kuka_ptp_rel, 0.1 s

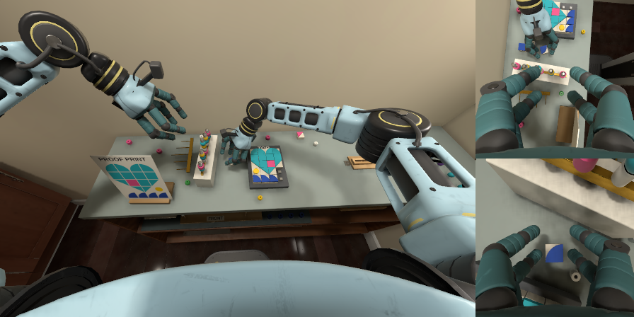R joints 79 24 -98 78 111 -60 26, 480 12 50, -17 47 -87, 94 34 0, 36, tips 19 -26 131, 19 26 131, -19 26 131, -19 -26 131. L joints 88 62 -71 114 -67 79 -122, 432 137 274, 3 -53 -85, -100 -7 0, 35, tips 19 26 131, 19 -26 131, -19 -26 131, -19 26 131. Torso joints 733. Base. Head -3 56. Camera 125 -3 570, 55 -3 -83, -5 -100 0

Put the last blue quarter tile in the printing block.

R: PTP_REL {A1 -0.56, A2 -0.11, A3 -0.08, A4 -0.26, A5 -0.29, A6 0.35, A7 -0.24}
R: GRIP(35.8)
L: GRIP(35.5)
